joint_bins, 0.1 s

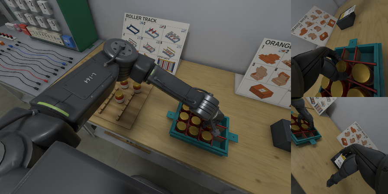R joints 46 122 -54 128 109 -37 -6, 356 -423 243, 0 0 -100, 97 25 0, 81, tips 13 -10 103, 18 89 104, 3 90 105, -11 90 102, -24 88 86. L joints 87 7 -111 98 48 -48 66, 457 -130 75, 0 0 -100, -71 71 0, 33, tips 13 -15 104, 20 -61 105, 5 -62 105, -9 -36 47, -18 -35 43. Torso joints 723. Base. Head 23 52. Camera 122 27 586, 56 24 -79, 39 -92 0

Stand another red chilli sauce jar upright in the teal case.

128 128 128 128 128 128 128 255 128 128 128 128 128 128 128 128 128 128 128 128 128 128 128 128 128 128 128 128 128 128 59 128 128 128 128 128 128 128 128 128 128 128 128 128 128 128 128 128 128 128 128 128
